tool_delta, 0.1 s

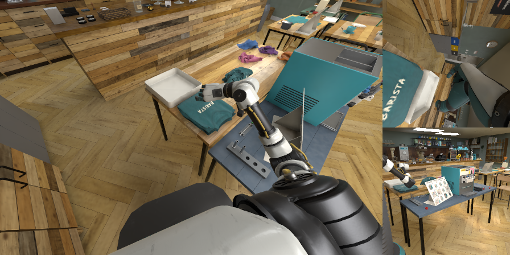R 72 425 522, -26 57 78, -95 1 -33, 46, tips 16 4 123, 15 87 121, 7 43 74, -10 40 66, -21 39 60. Base. Head -20 52. Camera 1450, 1 80 60, 100 -1 0

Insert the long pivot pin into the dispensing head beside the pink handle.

R538442501508529510485t500512484i501489486m500501500r500500500l500500500 B500500500
